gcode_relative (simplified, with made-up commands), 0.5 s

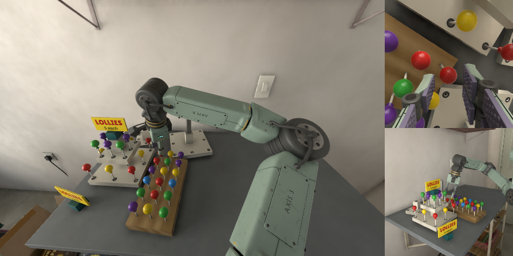R 546 312 127, 19 22 -96, 62 73 29, 34. Base. Camera 238 35 472, 77 33 -54, 39 -92 0

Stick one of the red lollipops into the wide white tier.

G91 G1 X5.9 Y5.3 Z-27.5 A0.2 B-0.5 C-0.5 S34.3
